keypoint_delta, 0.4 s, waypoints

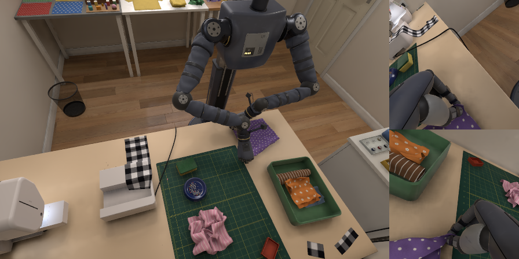R 351 902 466, 20 98 2, 9 0 -100, 0, tips 12 40 125, 17 51 126, 6 45 63, -10 43 56, -22 42 51. L 296 902 681, 0 100 3, 97 0 25, 0, tips 14 -39 125, 16 -52 126, 7 -45 63, -10 -43 56, -22 -42 51. Base. Camera 1677, 6 81 58, 100 -8 0

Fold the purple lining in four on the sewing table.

R499501500t505527489i504476488m500499501r500500500l500500500 L500501500t502480491i503518492m500500501r500501501l501500500 B500500500
